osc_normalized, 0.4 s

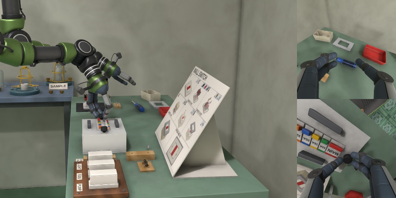R 449 170 93, 8 17 -98, -86 51 2, 18, tips 0 -17 145, 12 18 146, -12 18 146. L 450 583 141, 58 58 -57, 71 -71 0, 44, tips 0 31 145, 12 -31 146, -12 -30 146. Base. Camera 887 -1170 468, -19 96 -22, 98 20 2

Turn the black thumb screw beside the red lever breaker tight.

[-0.028, 0.005, 0.022, -0.276, -0.171, 0.099, 0.33, 0.000, -0.090, 0.000, 0.000, 0.051, -0.001, 0.000, 0.059, 0.004, 0.000, 0.000, 0.000, 0.000, 0.000, 0.000, 0.30, 0.000, 0.000, 0.000, 0.000, 0.000, 0.000, 0.000, 0.000, 0.000, 0.000, 0.000, 0.000]
